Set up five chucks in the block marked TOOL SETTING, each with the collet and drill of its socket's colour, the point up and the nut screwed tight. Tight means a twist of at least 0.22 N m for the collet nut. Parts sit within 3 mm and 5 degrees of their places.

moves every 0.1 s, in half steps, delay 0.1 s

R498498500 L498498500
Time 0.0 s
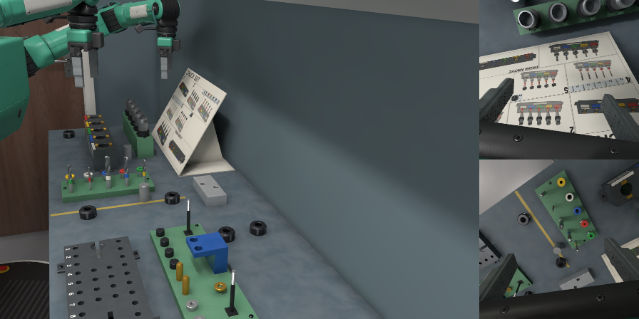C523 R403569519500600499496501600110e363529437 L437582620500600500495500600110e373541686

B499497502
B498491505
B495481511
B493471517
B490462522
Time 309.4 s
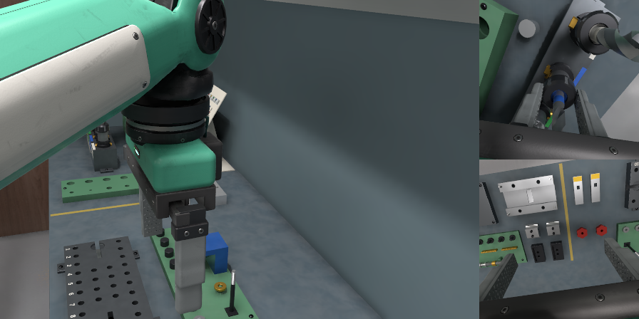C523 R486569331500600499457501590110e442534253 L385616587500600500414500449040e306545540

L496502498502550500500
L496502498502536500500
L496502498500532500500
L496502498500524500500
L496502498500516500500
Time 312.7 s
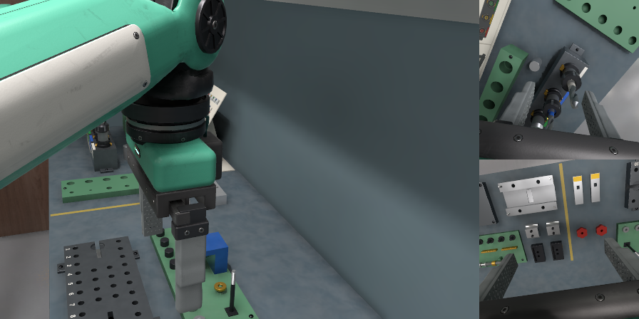C523 R486569331500600499457501590110e442534253 L405591567500600501431501428060e314537541

L570536424500466498500
L570536424500466500500
L570538422500466500500
L572538422500466498500
L570536424500464498500e576496490
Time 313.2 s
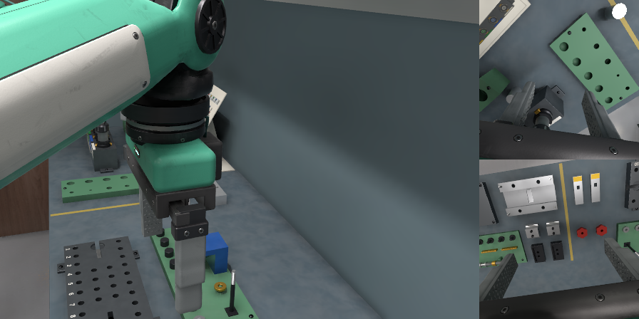C523 R486569331500600499457501590110e442534253 L427602545500600501460501409060e335535540

L570536422498464498500e582496486
L570536424498466498500e584498482
L570538424500466500500
L570538424500466500500
L566540426500466498500
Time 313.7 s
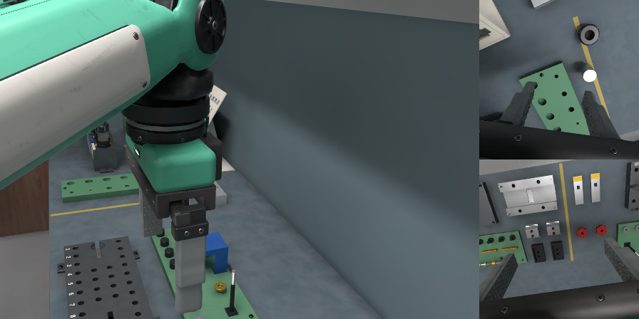C523 R486569331500600499457501590110e442534253 L445612528499600501488501401060e352534537

L560544434500466498500
L544558452500466500500
L528574470500466498500
L510578488500466498500e534532486
L500568498500468498500
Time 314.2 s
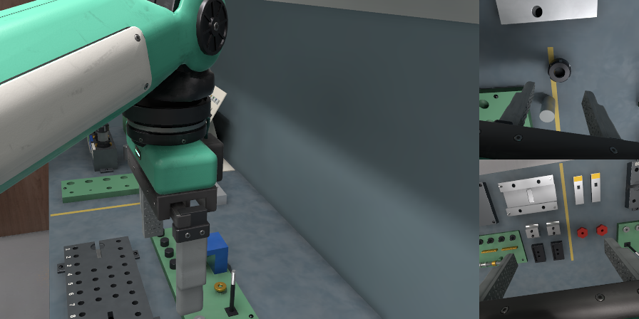C523 R486569331500600499457501590110e442534252 L458630515500600501523501403060e372541530

L498546500500480498500
L496528502
L498512500
L496502500500500500500
hold
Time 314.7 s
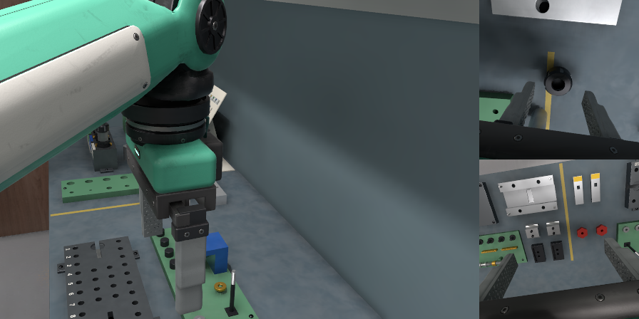C523 R486569331500600499457501590110e442534252 L458637515500600501531501405060e373545530

hold
L498498500
hold
L498498502
hold
L498500502
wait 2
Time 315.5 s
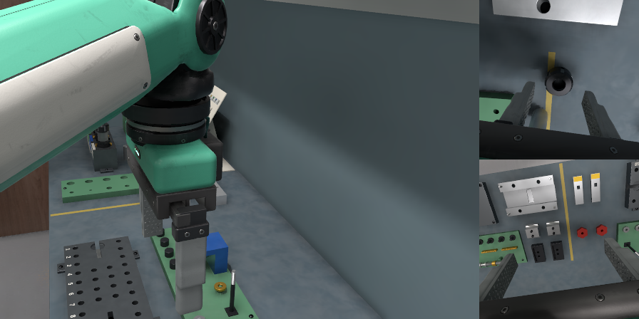C523 R486569331500600499457501590110e442534252 L458637515500600501531501405060e373545530

hold
L498510500
L496524500
L496538500
L498540500
L498534500
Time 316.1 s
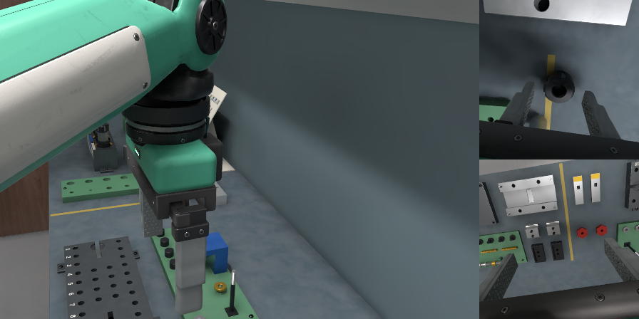C523 R486569331500600499457501590110e442534252 L458643515500600501531501405060e374547529

L498520500
hold
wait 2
L498498500500500500460
L498500500500500500460
L498500500500500500460
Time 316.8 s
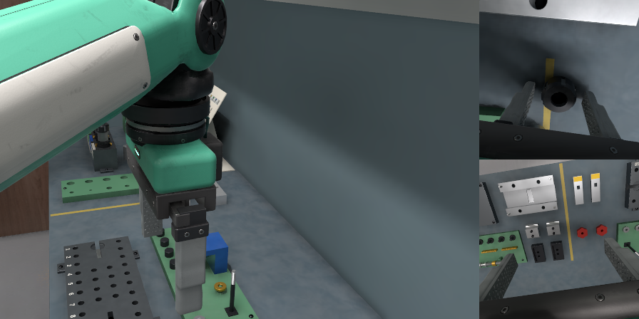C523 R486569331500600499457501590110e442534252 L458647515500600501531501405060e375550529

hold
hold
L498498500500500500460
L498498500500500500460
hold
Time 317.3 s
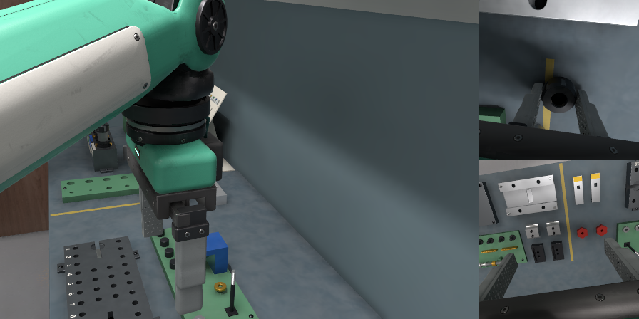C523 R486569331500600499457501590110e442534252 L458647515500600501531501405041e375550529

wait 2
L496482500
L496464500500498498500
L498434500500484498500
L496412502498470500500e490456504
L488404510498462502500e482450506
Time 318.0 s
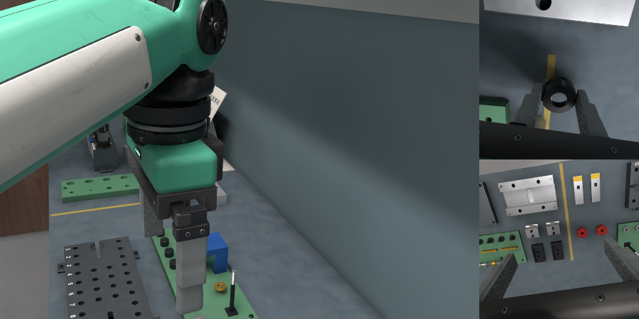C523 R486569331500600499457501590110e442534252 L458640515501600501536501407041e373547530

L478412522500462502500
L462428542500460500500
L446446562500462500500
L434458574500462500500
L430460580500460502500
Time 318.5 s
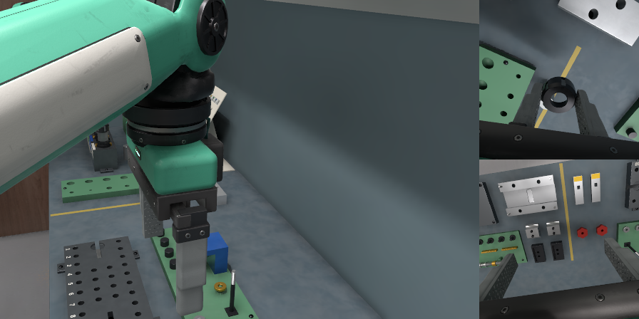C523 R486569331500600499457501590110e442534252 L449618525500600501568500427041e357535536

L430462580500460502500e430490520
L430462578500462500500e432488516
L432462578500462500500e432494514
L430462580500462500500e434494510
L430462580500460500500e438498508
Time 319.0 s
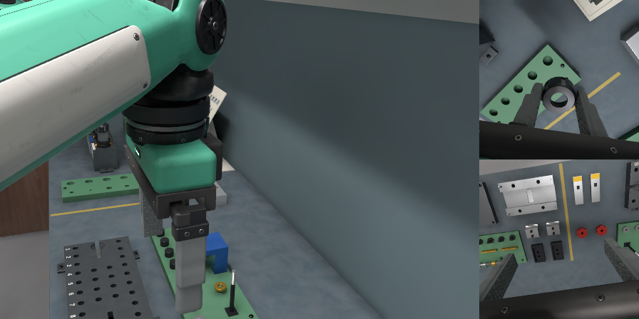C523 R486569331500600499457501590110e442534252 L430609546500600500590500456041e337533540

L430462578500460502500e442502506
L432462578500462502500e450504504
L432462580500462500500e450502502
L430462578500462500500
L430462578502462502500
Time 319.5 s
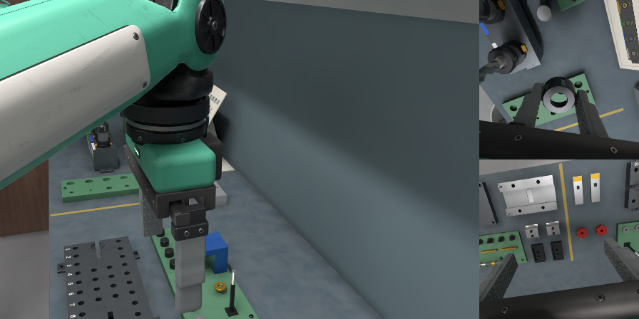C523 R486568331500600499457501590110e442534253 L412599567500600500600500491041e321534541

L430462578502460502500
L432460578500460500500
L432460578500462500500
L432462578500462500500e486494498
L434462576502462502500
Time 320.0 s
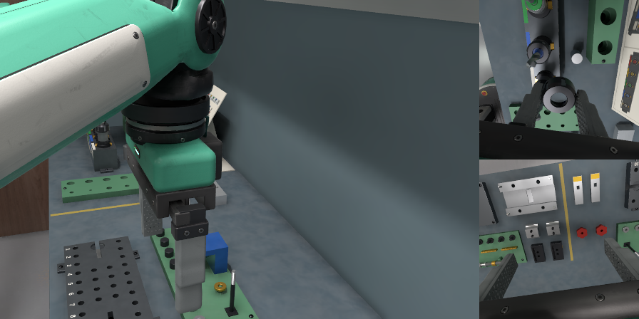C523 R486569331500600499457501590110e442534253 L395591586500600500597500524041e313536540

L436464572502462502500
L444480562500460500500
L454498550500460500500
L468526532502462502500
L484544516502464502500
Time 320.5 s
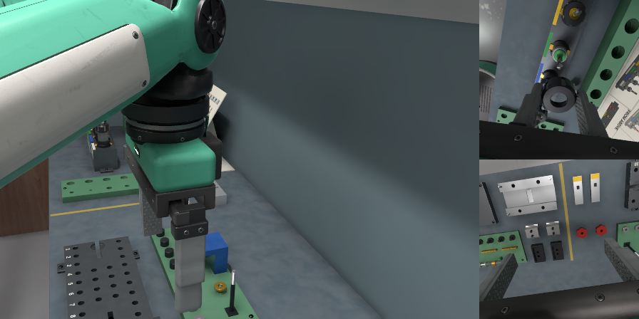C523 R486568331500600499457501590110e442534253 L378585604499600499580501560041e311536540

L494540504500478500500
L498524500500492500500
L500510496
L500500496
hold
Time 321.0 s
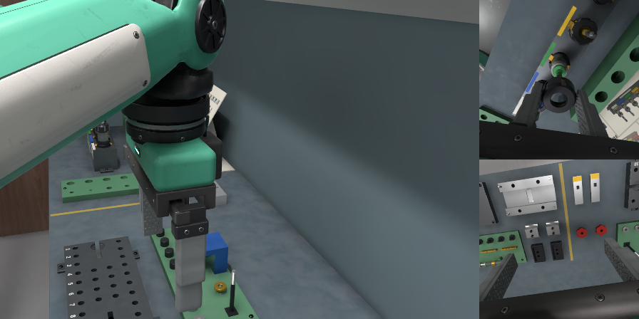C523 R486568332500600499457501590110e442534253 L377594606499600500572501570041e311538540

hold
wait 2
L498496496
L498496494
hold
hold
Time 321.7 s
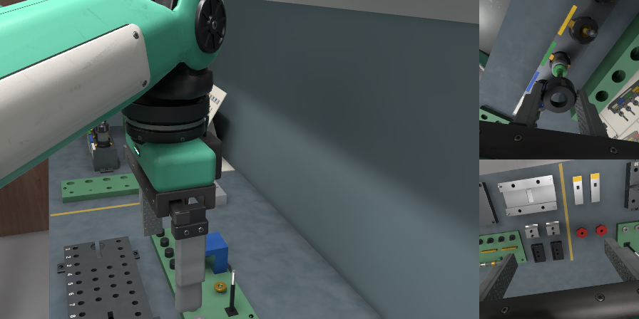C523 R486568331500600499457501590110e442534253 L377594606499600500572501570041e311538540

hold
L498514498
L498532498
L498546498
L500552498
L500554498
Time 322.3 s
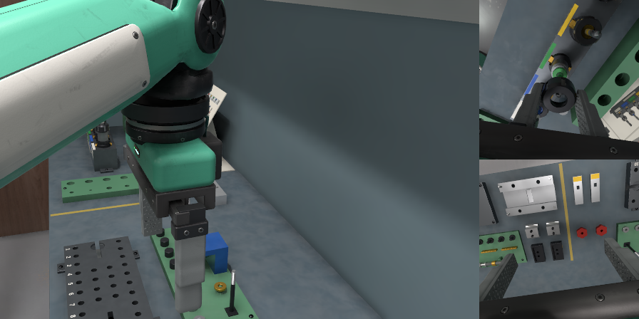C523 R486568331500600499457501590110e442534253 L377600606498600500572501570041e311539540

L498552498
L498542498
L498532498
L500520498
L500512496
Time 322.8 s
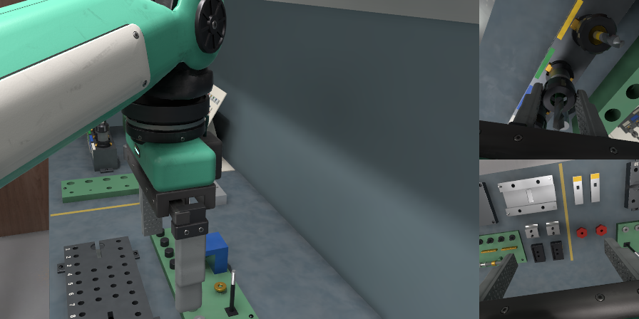C523 R486568331500600499457501590110e442534253 L377613606499600500572501570041e312543541

L500506496
L500502496
L500500496
hold
hold
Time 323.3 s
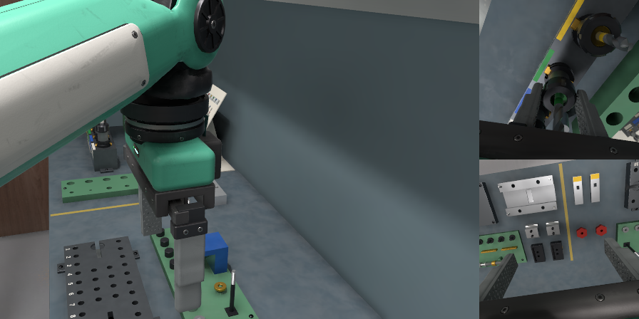C523 R486568331500600499457501590110e442534253 L377615606499600500572501570041e312543541

L500500498500544500500
L500500498500590498500
L500500498500608498500
L500500498500612500500
L500500496500612500500
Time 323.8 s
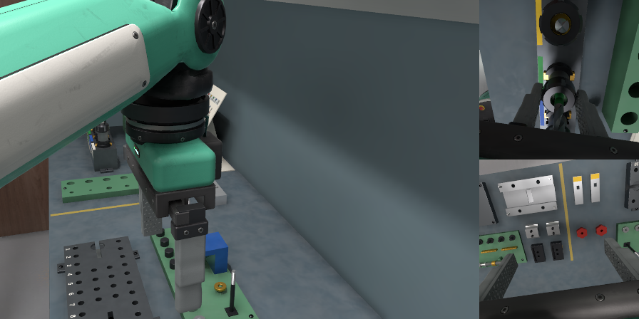C523 R486568331500600499457501590110e442534253 L377615606499600500599501516041e312544541

L500500496500612498500e506498502
L500500496500612498500
L500500496500612498500
L500500496498612498500
L500500496498612500500
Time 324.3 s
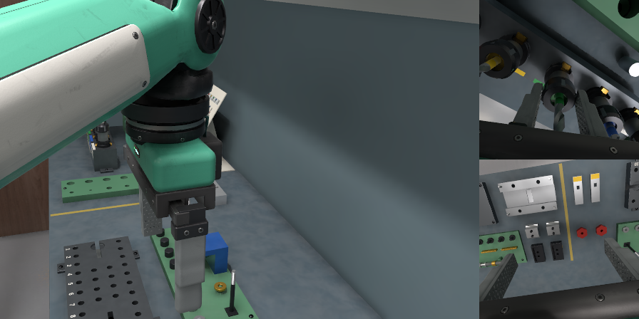C523 R486568331500600499457501590110e442534253 L377615606499600501566501425041e312544541

L500500496498612500500
L500500496498612498500e504500500
L500500496498612498500
L500500496498612498500
L500500496498612500500
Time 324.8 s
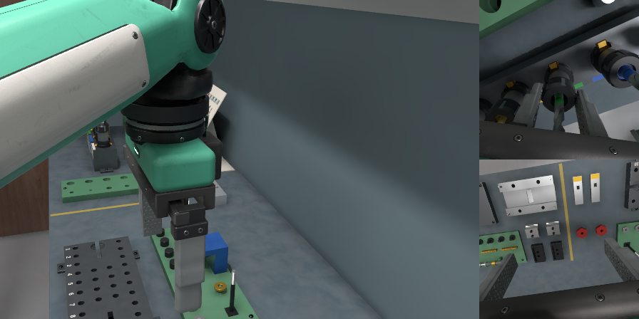C523 R486568331500600499457501590110e442534253 L378615605499600501462500408041e312545541

L498500496498612500500e506496500
L498500496498610500500
L498500496498612500500
L498500498500612500500
L498500498500610498500
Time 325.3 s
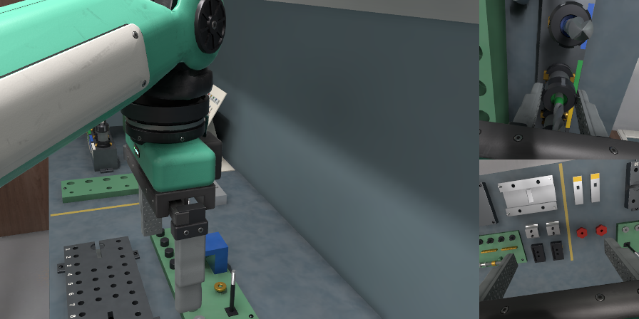C523 R486568331500600499457501590110e442534253 L377615605499600500403499475041e312545541

L498500498500610500500
L500500496500604500500
L500500496500568500500e506496500
hold
hold
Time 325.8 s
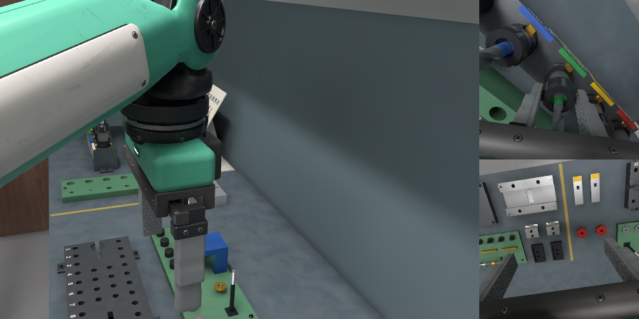C523 R486569331500600499457501590110e442534253 L377616605499600501415499552041e312546541

hold
L498498498498500500512
L498498498498492500500
L498498498500454500500
L498498498502414500500
L496496498500392500500
